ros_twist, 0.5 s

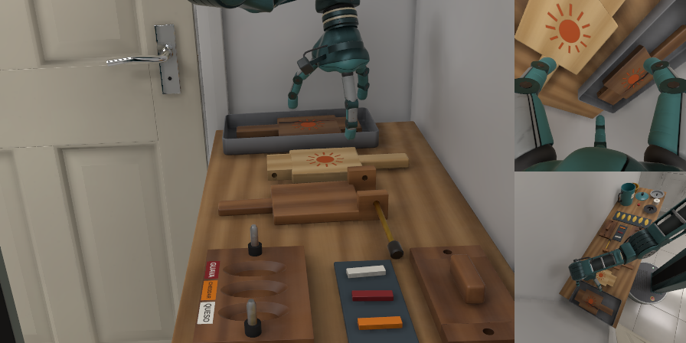R 519 266 91, 0 25 -97, -1 97 25, 141, tips 0 -79 152, 68 39 153, -68 39 153. Base. Camera 153 -772 453, 18 90 -40, 97 -22 -5

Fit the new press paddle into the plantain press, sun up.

twist: {linear: {x: -0.101, y: -0.106, z: -0.032}, angular: {x: -0.23, y: 0.46, z: 0.57}}
gripper: {position: 0.142}
thumb: {thumb_x: 0.000, thumb_y: 0.000, thumb_z: 0.000}
index: {index_x: 0.000, index_y: 0.000, index_z: 0.000}
middle: {middle_x: 0.000, middle_y: 0.000, middle_z: 0.000}
cmd_vel: {linear: {x: 0.000, y: 0.000}, angular: {z: 0.000}}
